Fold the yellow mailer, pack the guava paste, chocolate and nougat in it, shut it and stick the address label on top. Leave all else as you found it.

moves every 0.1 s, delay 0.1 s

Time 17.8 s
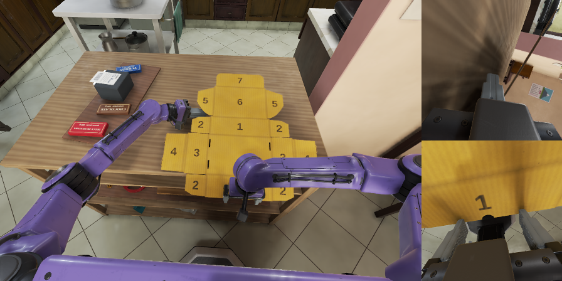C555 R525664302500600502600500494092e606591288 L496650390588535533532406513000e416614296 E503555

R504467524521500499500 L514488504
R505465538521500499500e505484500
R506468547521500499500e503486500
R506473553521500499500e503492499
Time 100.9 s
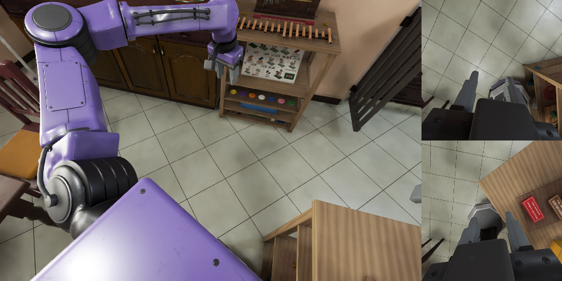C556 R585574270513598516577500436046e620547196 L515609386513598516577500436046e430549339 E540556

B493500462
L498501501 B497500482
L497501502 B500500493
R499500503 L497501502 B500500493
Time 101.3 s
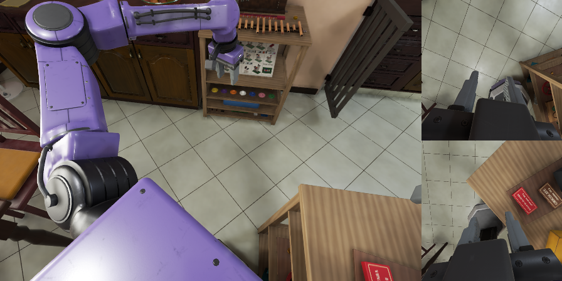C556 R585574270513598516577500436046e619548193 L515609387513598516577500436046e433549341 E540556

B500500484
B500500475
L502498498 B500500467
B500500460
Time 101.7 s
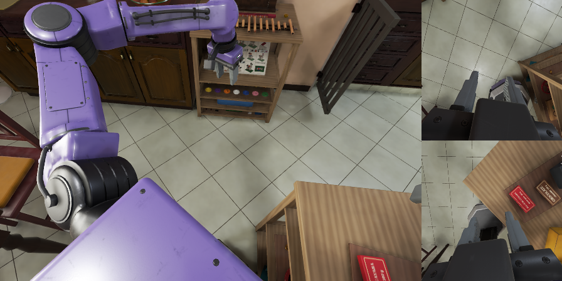C556 R585574270513598516577500436046e619547195 L514609387513598516577500436046e431549340 E540556

B500500454
R500500500 B500500448
L501500499 B500500442
B500500436
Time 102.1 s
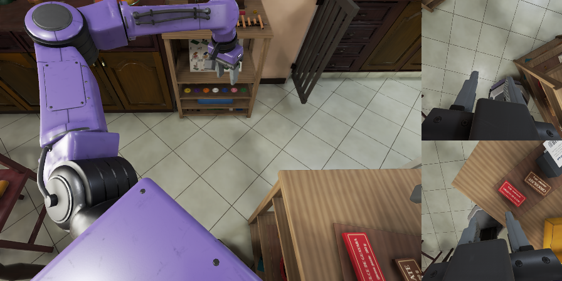C556 R585574270513598516577500436046e619547196 L515609386513598516577500436046e430549339 E540556

R501500498 B500500431
B500500426
L501500500 B500500422
B500500419
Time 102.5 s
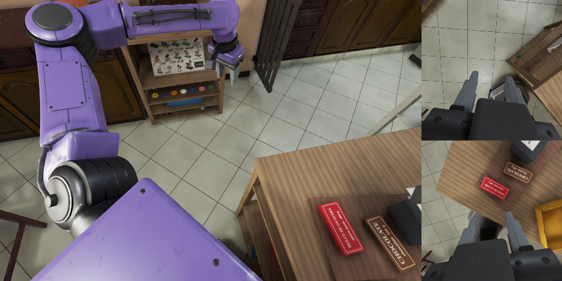C556 R585574270513598516577500436046e619547196 L515609386513598516577500436046e429549339 E540556

B500500417
B500500415
B500500413
B500500412
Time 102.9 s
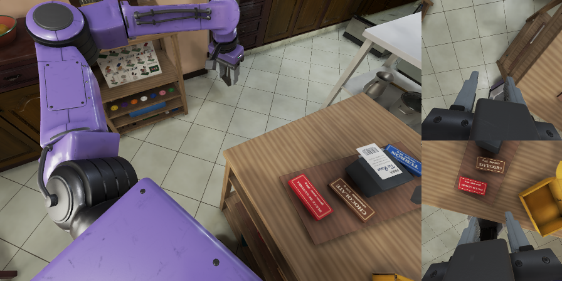C556 R585574269513598516577500436046e619547197 L515609386513598516577500436046e429549339 E540556

B500500411
B500500412
B500500414
B500500416
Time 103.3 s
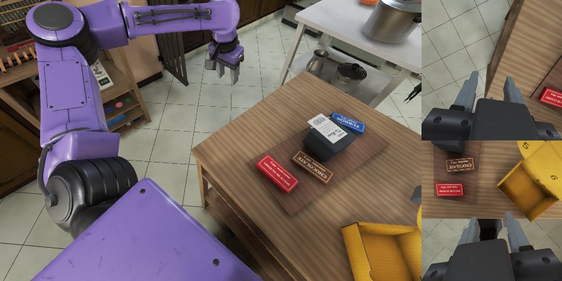C556 R585574269513598516577500436046e619547197 L515609386513598516577500436046e429549339 E540556

B500500418
B500500421
B500500426
B500500431
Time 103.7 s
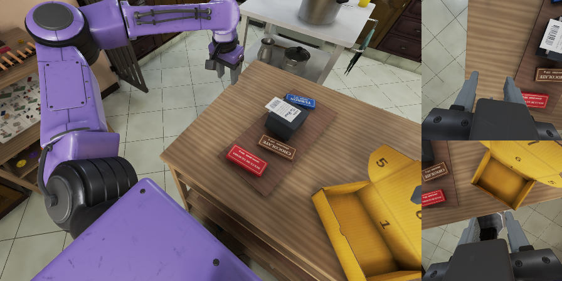C556 R585574269513598516577500436046e618547193 L515609386513598516577500436046e433549341 E540556

B500500435
B500500440
L499500500 B500500446
B500500453
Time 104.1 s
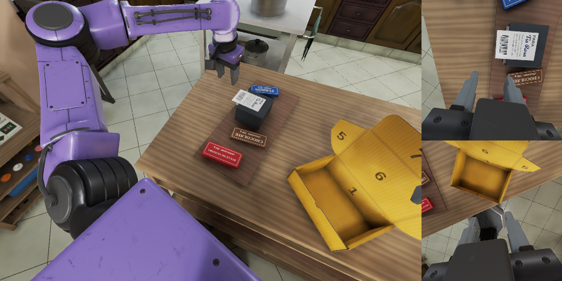C556 R585574269513598516577500436046e619547195 L515609386513598516577500436046e430549339 E540556

L498500500 B500500460
B500500467
R499499501 B500500474
B500500481
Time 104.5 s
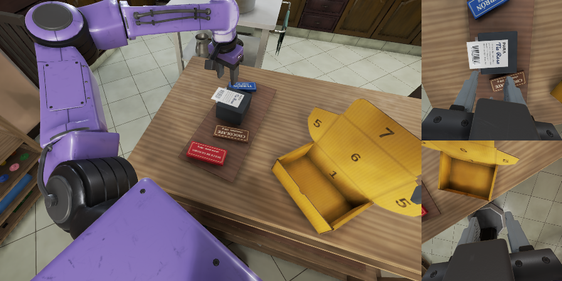C556 R585574270513598516577500436046e619547194 L515609386513598516577500436046e431549340 E540556

B500500489
R499500501 L498500501 B500500494
B501500487
B503500471
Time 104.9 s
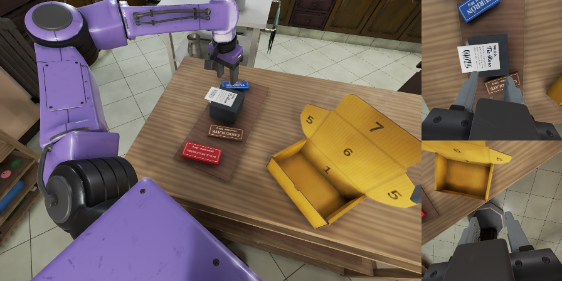C556 R584574270513598516577500436046e619547193 L514609387513598516577500436046e432549340 E540556

R501500499 L502499499 B504500452
B505499440
L505499498 B506499433
R501500498 B506499435
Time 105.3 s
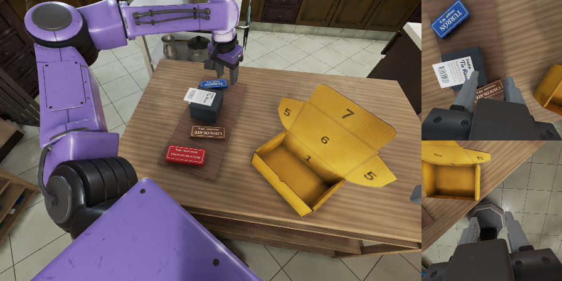C556 R584574270513598516577500436046e619547196 L515609386513598516577500436046e429549338 E540556

B505499442
B504500455
L498500500 B503500471
L498500501
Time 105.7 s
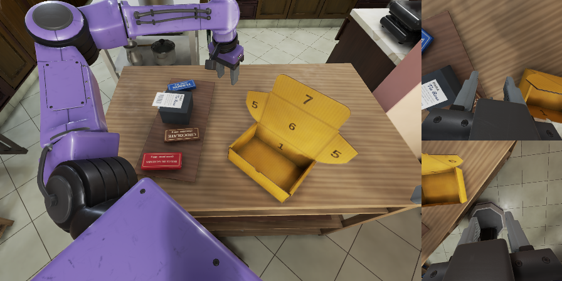C556 R584574270513598516577500436046e619547194 L515609386513598516577500436046e431549340 E540556

R499500501 L497500501
hold
hold
hold
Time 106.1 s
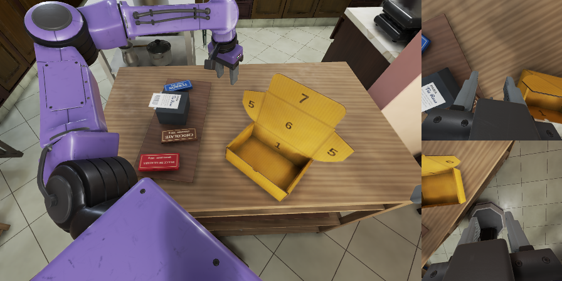C556 R585574270513598516577500436046e619547193 L514609387513598516577500436046e433549340 E540556

R501500500
hold
hold
L486505488497505505500
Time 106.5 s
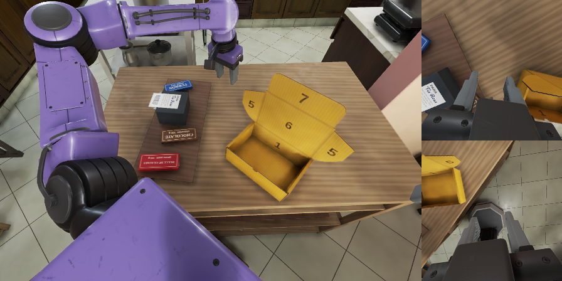C556 R584574270513598516577500436046e618547193 L514609387513598516577500436046e432549340 E540556

L473510475495510511500
L462514465492513515500
L458515460491515517527
L456516459491516518500e481508494
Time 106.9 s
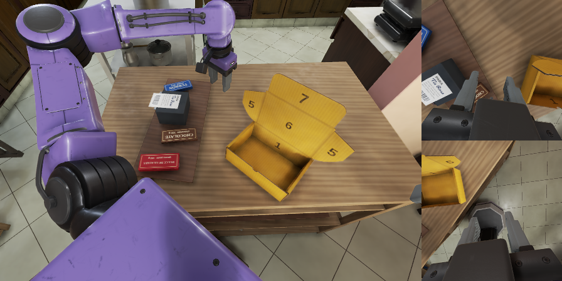C556 R584574270513598516577500436046e618547193 L507612379504599510570504429050e429549339 E540556

L456516459491516518500e481510494
L456517459491516518500
L456516460491515518500
L456516459491516518500
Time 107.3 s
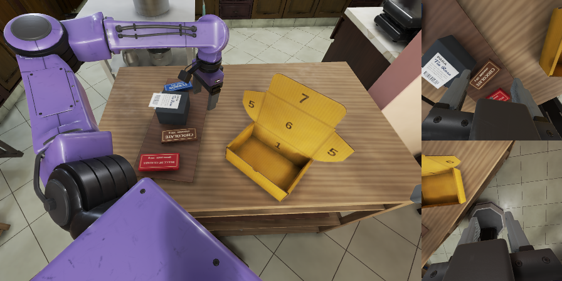C556 R584574270513598516577500436046e619547193 L493617367486599502556509417073e423552337 E540556

L455516459490516519500
L455516459490516519500e485510494
L455516459490516519500e485511494
L456516459491515518500e486514494
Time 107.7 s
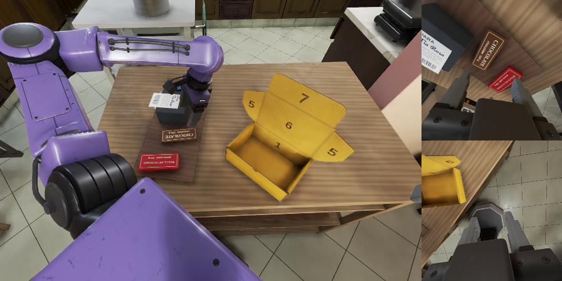C556 R584574270513598516577500436046e619547193 L479622354467594497539510408073e418555335 E540556

L456516459491516518500e487513494
L456516459491516518500e489513494
L456516459491516518500e490513494
L456516459491515518500e491512494
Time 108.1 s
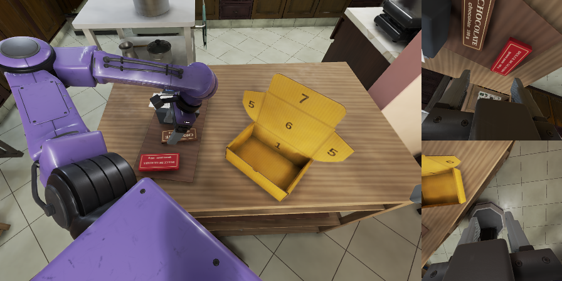C556 R584574270513598516577500436046e619547193 L465627341449586495521507402073e413560333 E540556

L458515461491515518500e494506496
L469511471493511513500e496502497
hold
hold
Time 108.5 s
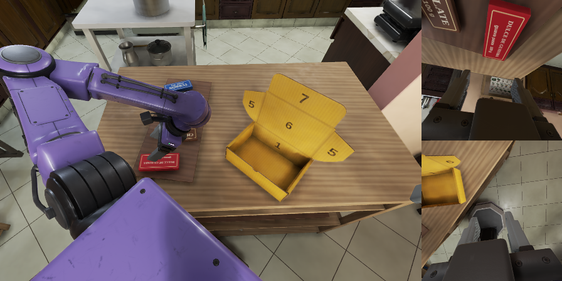C556 R584574270513598516577500436046e619547193 L453632330435576497505501400073e410563331 E540556

hold
hold
hold
L500518500e508502506
L501537501
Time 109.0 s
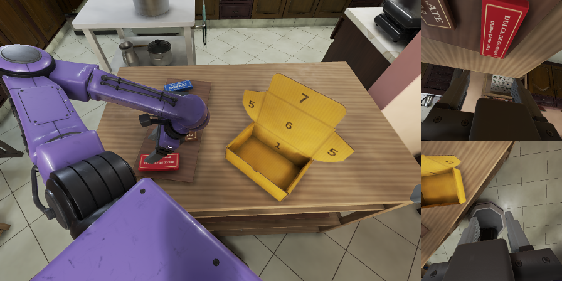C556 R584574270513598516577500436046e619547193 L452632329433575497504500400073e410562331 E540556

L501552501
L502554502
L502545501
L501533500
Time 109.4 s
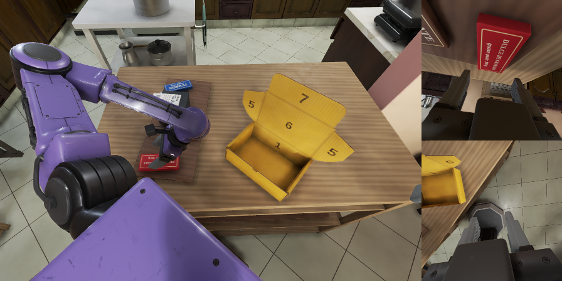C556 R584574270513598516577500436046e619547193 L452645330433574497504500400073e416564336 E540556

L501520499
hold
L500504500
L500502500
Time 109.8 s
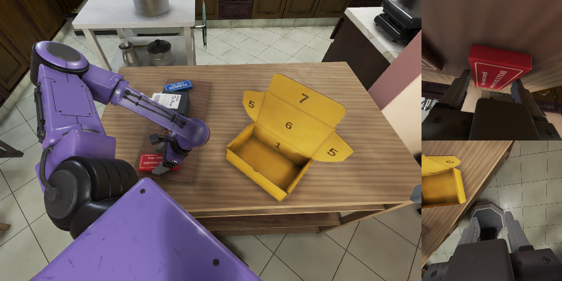C556 R584574270513598516577500436046e619547193 L452653330433574497504500400073e420565339 E540556

hold
L500500500500500500495
hold
L500500500500500500495
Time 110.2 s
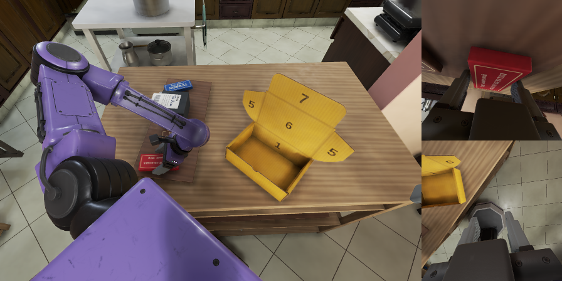C556 R584574270513598516577500436046e619547193 L452654330433574497504500400068e420566339 E540556

L500500500
L500500500500500500495
hold
L500499500
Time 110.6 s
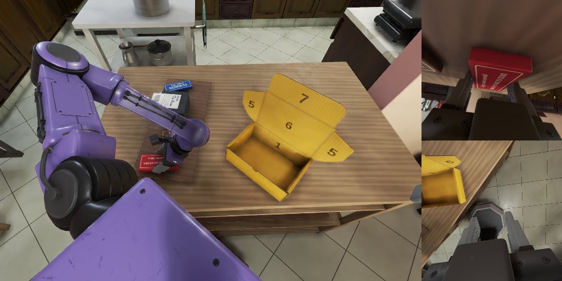C556 R584574270513598516577500436046e619547193 L452654330433574497504500400061e420566339 E540556

L500496500500500500495
L500489500
L501469500500501500500e486495490
L505450499500502500500e482490487
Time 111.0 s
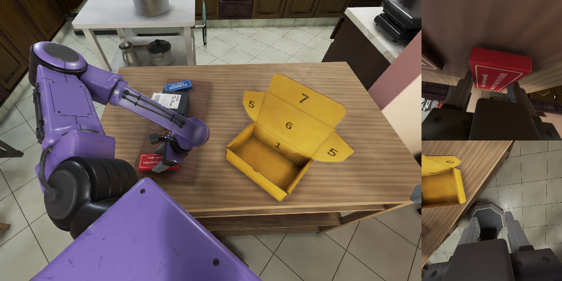C556 R584574270513598516577500436046e619547193 L452652330433575497504500400060e419565338 E540556

L517441500500507500500e499475495
L531442501500511501500e525461507
L548457503501515502500e556453519
L562473503500517501500e577460522
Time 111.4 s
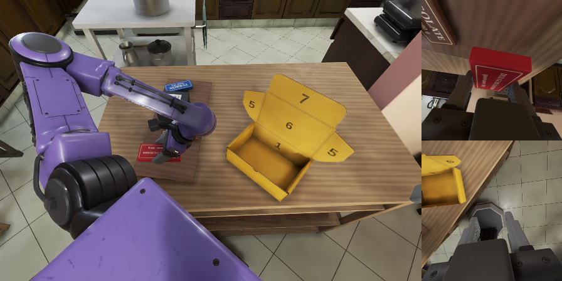C556 R585574270513598516577500436046e619547193 L459635330434575502496500400060e418560336 E540556

L572488502500518501500e586472522
L576496501499518500500
L577500500499518499500
L577501500499518498500
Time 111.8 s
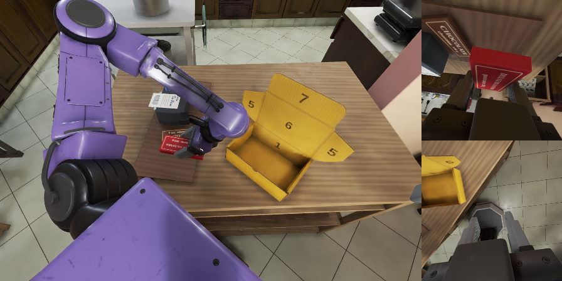C556 R584574270513598516577500436046e618547193 L479630332434573515478500403060e442548343 E540556

L578501500499518498500e573503498
L578501501500518499500e569506494
L577501501500518499500e564510491
L577501501500518499500e562512487
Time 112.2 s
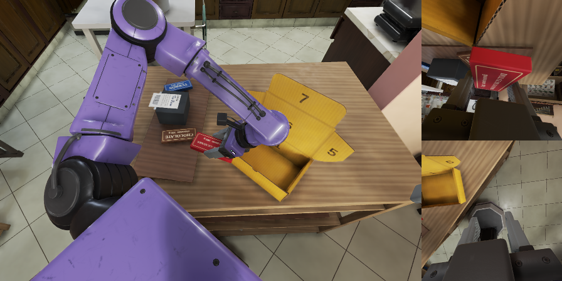C556 R584574270513598516577500436046e618547193 L504630332438574527460500409060e467547343 E540556

L577501501500518499500e557515485
L577501502500518499500
L577501502500519499500
L573501502500518499500
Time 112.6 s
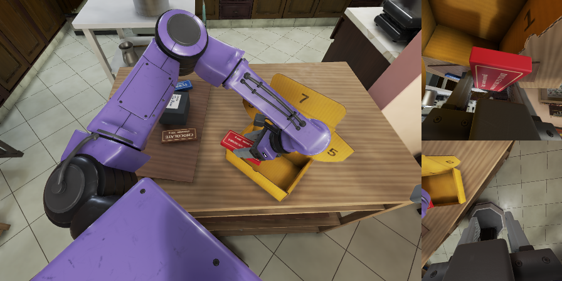C556 R584574270513598516577500436046e619547193 L528631333445574538443500418060e486551339 E540556

L553501501500513499500
L530500500
hold
hold
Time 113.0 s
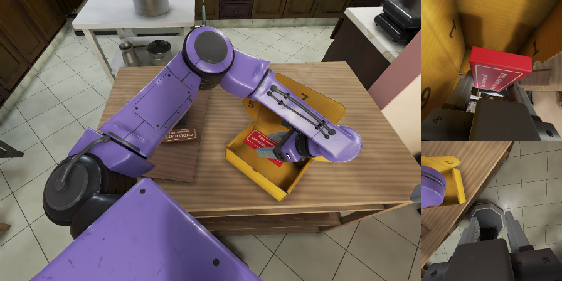C556 R584574270513598516577500436046e618547193 L543631333451574545433500426060e497556333 E540556

hold
hold
L500523500e503521503
L499546500e505537504
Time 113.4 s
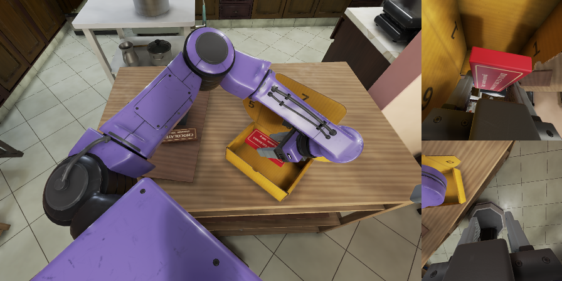C556 R584574270513598516577500436046e618547193 L544631333451575545432500427060e498556333 E540556

L499560500e507548503
L499559500
L500546500
L500533499
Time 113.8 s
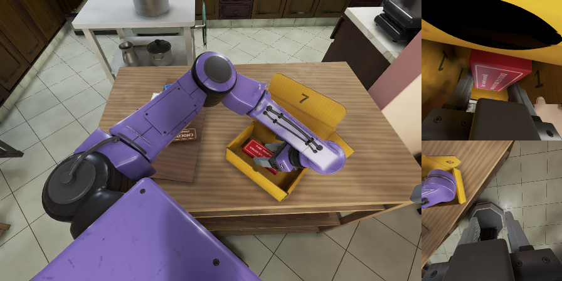C556 R584574270513598516577500436046e618547193 L544648333451574545432500426060e500568333 E540556

L500519499
L500511499500500500514
hold
hold
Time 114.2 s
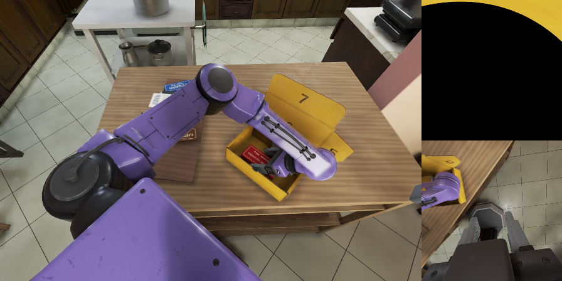C556 R584574270513598516577500436046e619547193 L544655333451574545432500426074e501574333 E540556

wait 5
L499499500
hold
hold
hold
hold
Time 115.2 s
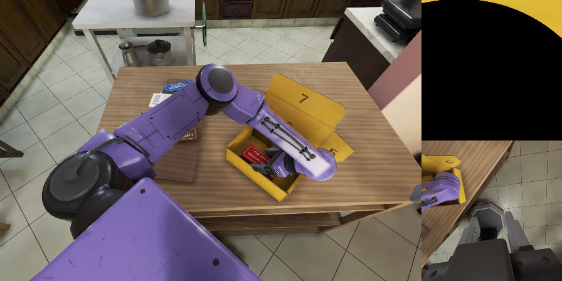C556 R584574270513598516577500436046e619547193 L544655333451574545432500426074e501574333 E540556

Re500500499 L500478500e496485503
L499456501499498498500e491470506
L492439503498494494500e477456513
L482437505497488490495e463452518
L465449510496484486500e444459525
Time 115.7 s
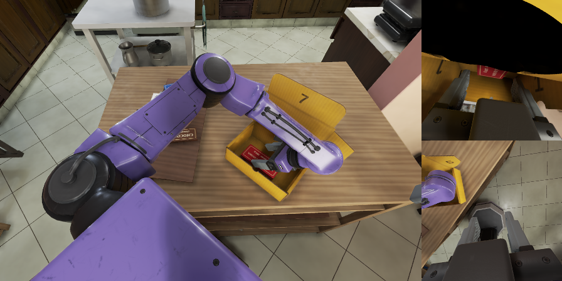C556 R584574270513598516577500436046e618547193 L543645333452576544434501425074e498567335 E540556

L450464515495482485500e426471529
L439482519494481484500e412486529
L433493521494481484500e404500524
L431500521494481484500e400508515
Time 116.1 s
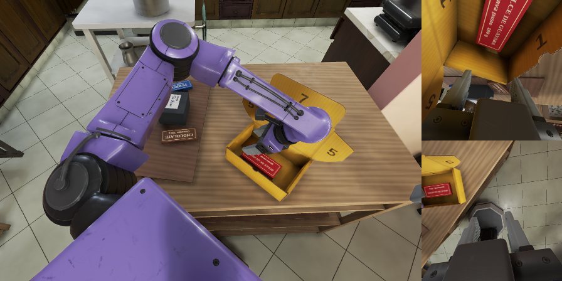C556 R584574270513598516577500436046e618547193 L530631338458585532448507415069e478557343 E540556

L430503521494481485500e398514505
L430504521494481485500e395521494
L430505521495481485500
L430505521495481484500
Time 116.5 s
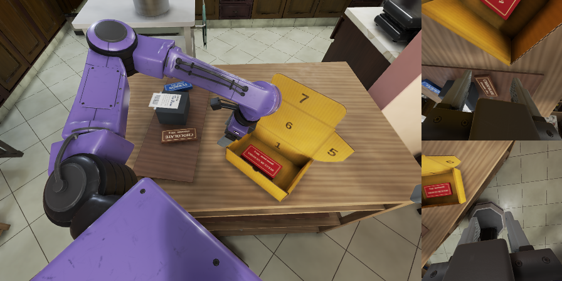C556 R584574270513598516577500436046e618547193 L509631345469593519468508406069e446560347 E540556

L430505521495481484500
L430504521495481484500
L431504521494481485500
L431504521495481485500
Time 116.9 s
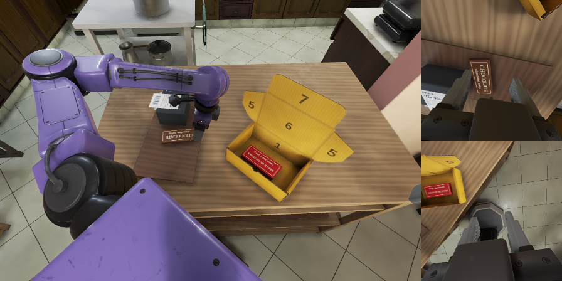C556 R585574270513598516577500436046e619547193 L487633351483598508489506401069e414569335 E540556

L434504520495482486500
L451504515497487490500
L472502508498493494500
hold
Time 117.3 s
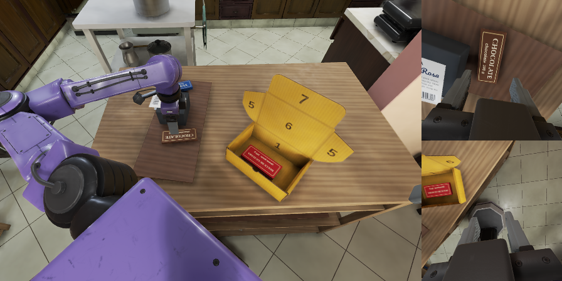C556 R585574270513598516577500436046e619547193 L467634358498600501509501400069e395579315 E540556

hold
hold
hold
L500519501
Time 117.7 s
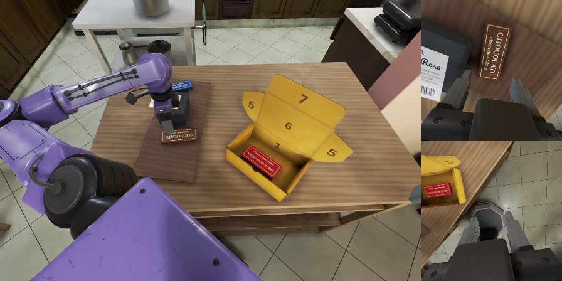C556 R584574270513598516577500436046e618547193 L464635359500600500511500401069e393581313 E540556

L501537501
L501552500
L501553500
L500544500
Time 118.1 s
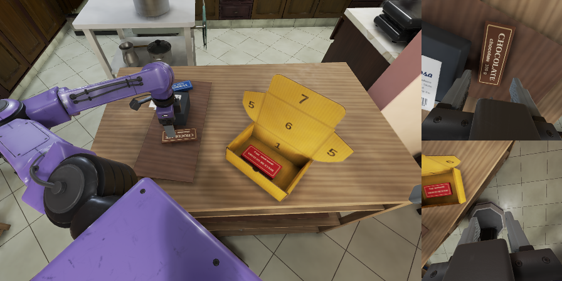C556 R584574270513598516577500436046e619547193 L464646359500600500511500401069e394581314 E540556

L500532500
L500519500
L500510500
hold
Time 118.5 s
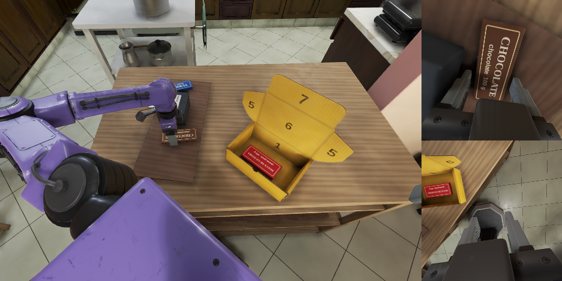C556 R584574270513598516577500436046e619547193 L464655359500600500511500401069e395580316 E540556

hold
hold
L500500500500500500495
hold
